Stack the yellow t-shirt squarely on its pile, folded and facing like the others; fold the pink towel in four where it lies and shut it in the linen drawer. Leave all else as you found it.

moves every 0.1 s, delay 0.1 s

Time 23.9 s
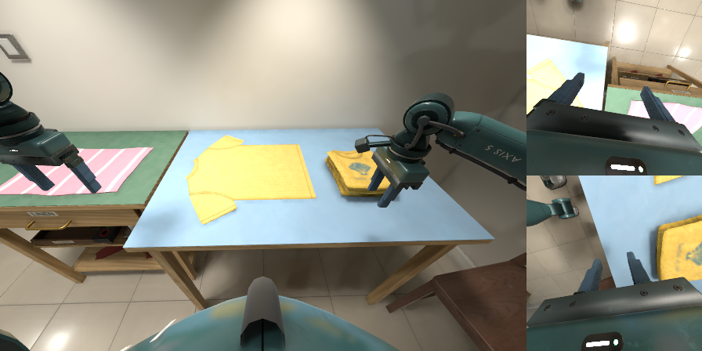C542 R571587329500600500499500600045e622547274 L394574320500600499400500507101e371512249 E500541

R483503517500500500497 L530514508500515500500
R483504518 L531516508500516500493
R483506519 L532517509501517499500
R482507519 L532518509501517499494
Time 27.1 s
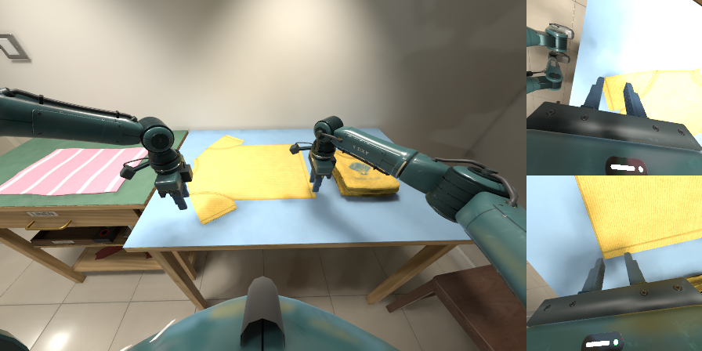C541 R544614364500600500498500600036e587557302 L441601335500600500482500598035e396511288 E500541

hold
hold
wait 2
L499500500
L497499501
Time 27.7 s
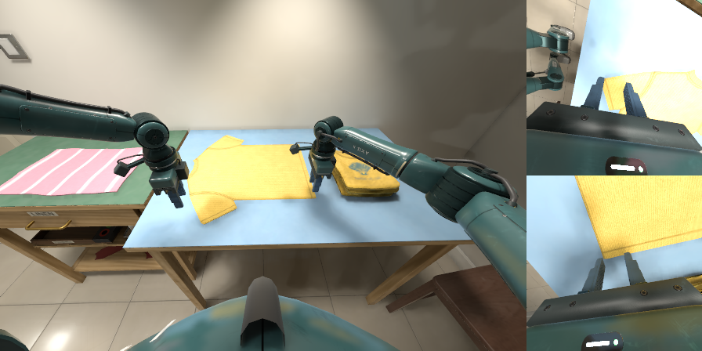C542 R544614364500600500498500600036e587557302 L440600335500600500482500598035e394510286 E500541

L493498501501500500500
L488498501502499500500
L482497501503498500500e491495489
L478496501504497500500e491492486
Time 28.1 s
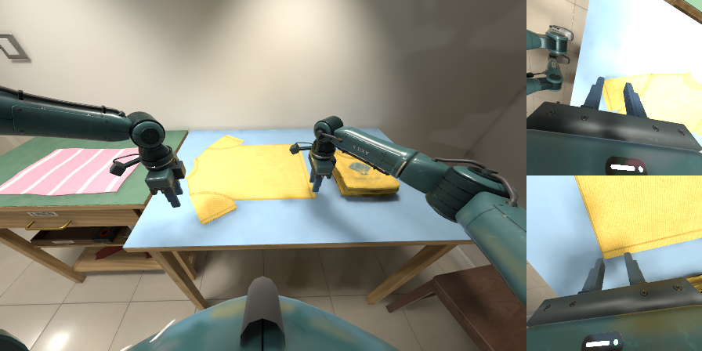C542 R544614364500600500498500600036e587557302 L437599335500600502482498598035e392510284 E500541

L474495500505496501500e488493482
L471495499506496500500e485495479
L468495497506496500500e483495475
L468496495507495499500e481497472
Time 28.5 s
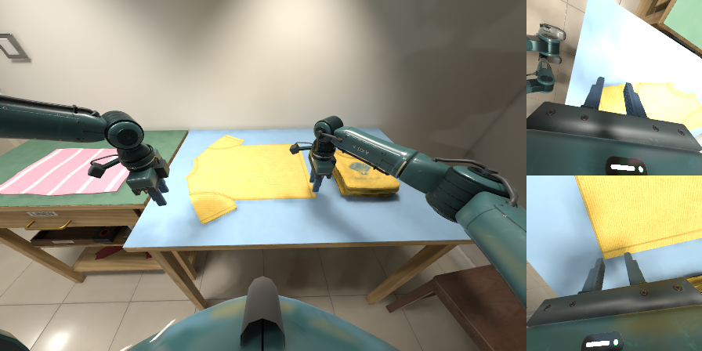C542 R544614364500600500498500600036e587557302 L425597335500600510476490597035e385506274 E500541

L468498493507495498500e480500470
L470499491507496497500e480502468
L474501489507496496500e480506466
L479503487508496494500e480511464
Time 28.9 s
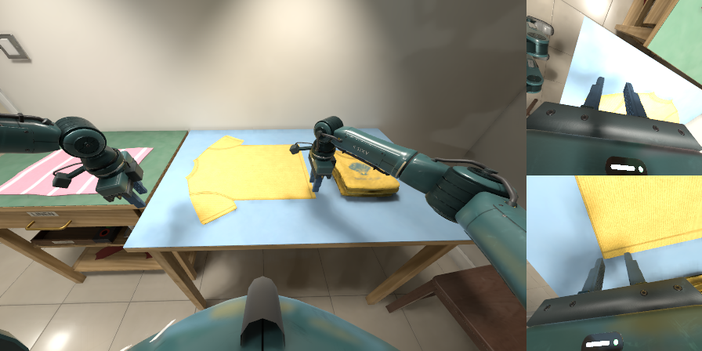C542 R544614364500600500498500600036e587557302 L412596332502598520469482593035e377508261 E500541

L484505486508496493500e481515464
L489507486507496492500e483518466
L494509488506496491500e484524468
L497510490505496491500
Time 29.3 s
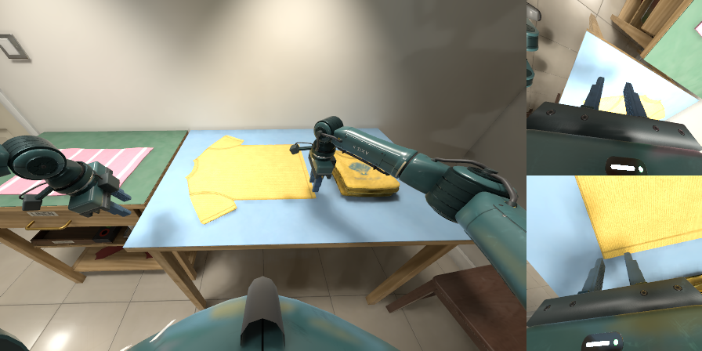C541 R544614364500600500498500600036e587557303 L406598327510595530463476589035e371513250 E500541

L499510492504495491500e488533475
L499510494502494492500e491535481
L500512496499494492500e493538486
L502514498497494493500e496540493
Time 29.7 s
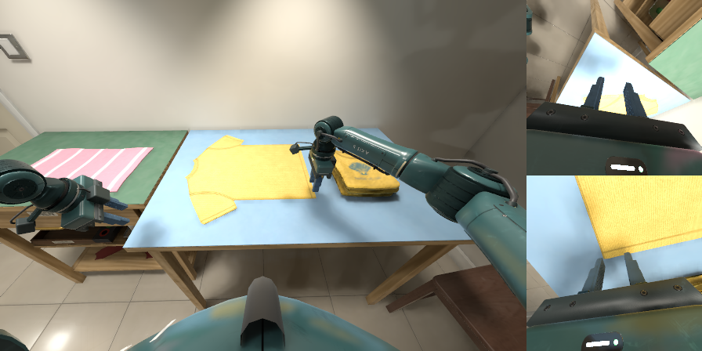C541 R544614364500600500499500600036e587557303 L406603323520591537452477584035e365530238 E500541

L505515500495495493500
L510515502494497494500e500538505
L516516503493499494500e503538511
L524514507494501495500e506538518
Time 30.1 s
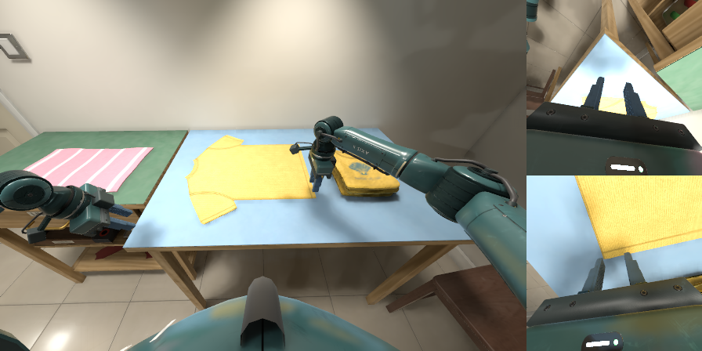C542 R544614364500600500498500600036e587557303 L408608323526591532445487583035e365542237 E500541

L528515507493504496500e508534523
L532511508494507497500e510529527
L535509509494509498500e513525532
L536506509494510500500e514518535
